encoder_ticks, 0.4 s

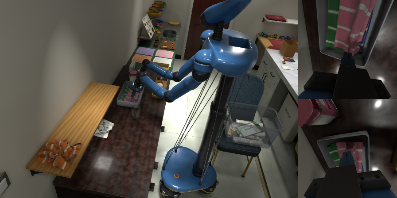R joints 6 27 80 4 -90 77, 655 -266 100, 29 3 -96, -95 -12 -29, 2. L joints -26 30 75 -9 -90 -58, 622 -9 100, 29 4 -96, -95 -12 -29, 2. Torso joints 789. Base. Camera 88 1585 1247, 19 -80 -57, -96 -28 7
2122,2356,2957,2091,1021,2921,2,1752,2391,2898,1943,1019,1385,2,789,0,0,2048

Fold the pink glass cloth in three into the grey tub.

2120,2354,2892,2080,1044,2918,2,1753,2391,2830,1966,1047,1394,3,789,0,0,2048
